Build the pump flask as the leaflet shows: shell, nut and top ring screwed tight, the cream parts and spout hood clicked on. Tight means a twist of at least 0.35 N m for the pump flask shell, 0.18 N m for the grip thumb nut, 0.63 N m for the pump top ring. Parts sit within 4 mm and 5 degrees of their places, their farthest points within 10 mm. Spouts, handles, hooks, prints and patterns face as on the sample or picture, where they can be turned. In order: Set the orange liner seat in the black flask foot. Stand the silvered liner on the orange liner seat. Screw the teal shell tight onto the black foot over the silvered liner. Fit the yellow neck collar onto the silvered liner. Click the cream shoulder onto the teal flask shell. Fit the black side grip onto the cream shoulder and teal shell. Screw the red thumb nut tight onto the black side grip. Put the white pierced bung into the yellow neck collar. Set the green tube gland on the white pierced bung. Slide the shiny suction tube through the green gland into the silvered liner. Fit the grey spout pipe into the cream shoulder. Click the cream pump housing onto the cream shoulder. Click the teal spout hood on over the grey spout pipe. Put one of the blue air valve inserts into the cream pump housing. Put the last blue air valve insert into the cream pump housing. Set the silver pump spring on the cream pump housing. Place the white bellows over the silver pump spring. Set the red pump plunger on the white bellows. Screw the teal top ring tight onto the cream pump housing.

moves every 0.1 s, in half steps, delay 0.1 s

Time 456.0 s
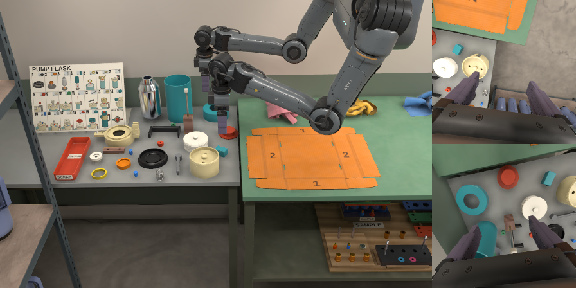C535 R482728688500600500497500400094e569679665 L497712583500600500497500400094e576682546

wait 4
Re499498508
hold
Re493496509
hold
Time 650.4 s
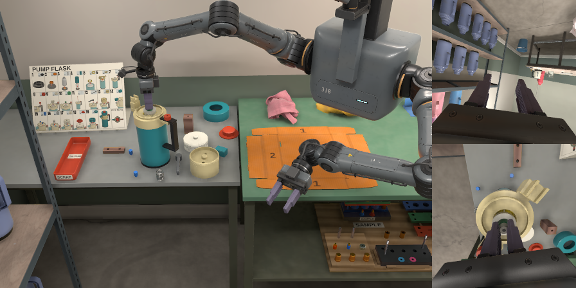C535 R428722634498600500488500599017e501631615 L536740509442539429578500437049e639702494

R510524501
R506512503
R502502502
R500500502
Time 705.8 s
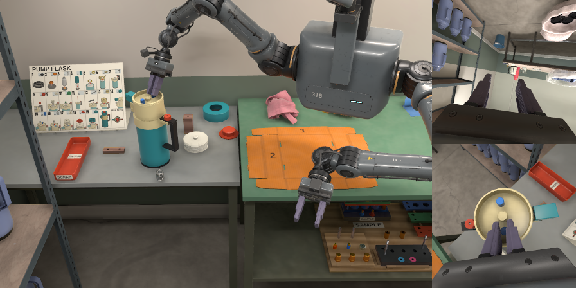C535 R431712639468584457419499559015e489614618 L555740491462539416591500459049e658703503

hold
R504510499
R500500500
hold
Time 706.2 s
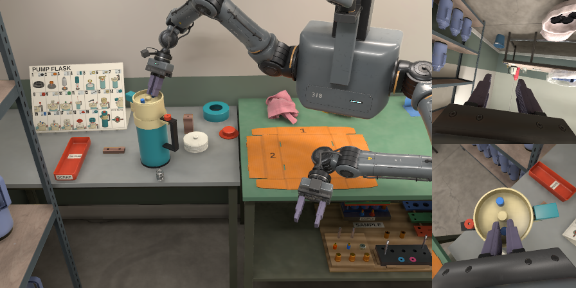C535 R431712639468584457420500559014e489614618 L555740491462539416591500459049e658703503

R500498500
hold
hold
R500498500500500500510
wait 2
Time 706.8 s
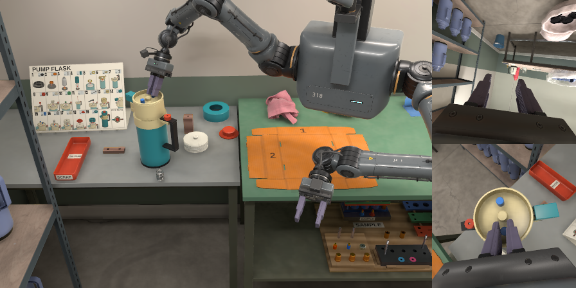C535 R431712639469585457420500559014e489614618 L555740491462539416591500459049e659703503

hold
hold
hold
R502500502e503494506
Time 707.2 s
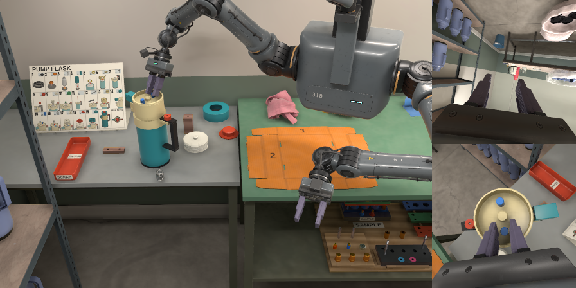C535 R431711639469585457419500559024e490614618 L555740491462539416591500459049e659703503

R505488507e511488509
R509476507e523478513
R510468487502502496500e539470497
R509468459507502493500e545474463
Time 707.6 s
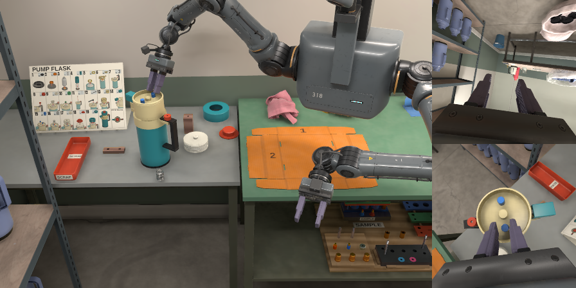C535 R432707639469585458420500560024e495609620 L555740491462539416591500459049e659703503

R507478426509502491500
R508490402511504489500
R509500394511506489500
R509510394511504489500
